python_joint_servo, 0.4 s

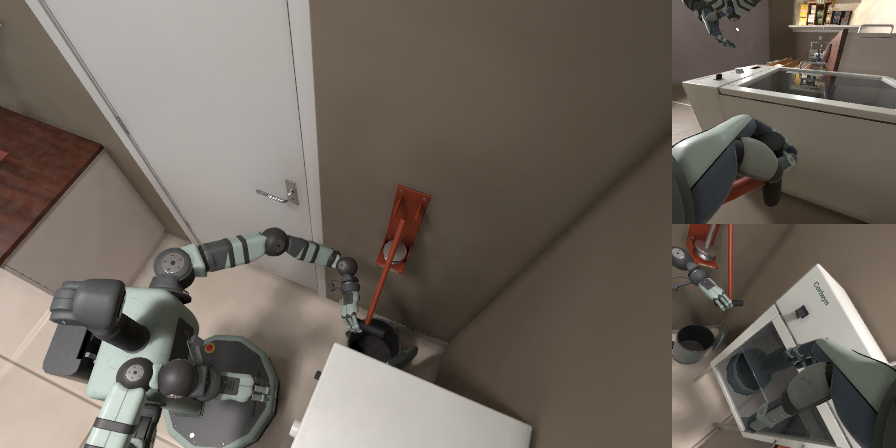R joints 167 29 81 123 79 -35 5, 336 -92 1250, 0 0 -100, 100 0 0, 81, tips 13 -10 103, 18 89 104, 3 90 105, -11 90 102. L joints 78 32 46 44 -68 -49 -87, 596 135 951, 43 -67 -60, 27 73 -63, 0, tips 12 -36 101, 17 -42 103, 2 -41 104, -11 -56 101. Torso joints 750. Camera 549 -208 2261, -3 48 -88, 100 6 0
right.servo_j([2.914, 0.499, 1.416, 2.153, 1.380, -0.610, 0.095])
right.gripper.move(0.081)
right.move_thumb(0.013, -0.010, 0.103)
right.move_index(0.018, 0.089, 0.104)
right.move_middle(0.003, 0.090, 0.105)
right.move_ring(-0.011, 0.090, 0.102)
left.servo_j([1.367, 0.559, 0.797, 0.766, -1.193, -0.856, -1.524])
left.gripper.move(0.000)
left.move_thumb(0.012, -0.036, 0.101)
left.move_index(0.017, -0.042, 0.103)
left.move_middle(0.002, -0.041, 0.104)
left.move_ring(-0.011, -0.056, 0.101)
torso.move(0.750)

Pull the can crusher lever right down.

right.servo_j([2.912, 0.495, 1.415, 2.149, 1.380, -0.608, 0.094])
left.servo_j([1.336, 0.559, 0.846, 0.721, -1.185, -0.893, -1.522])
left.move_thumb(0.017, -0.059, 0.089)
left.move_index(0.017, -0.028, 0.096)
left.move_middle(0.004, -0.031, 0.099)
left.move_ring(-0.011, -0.053, 0.101)
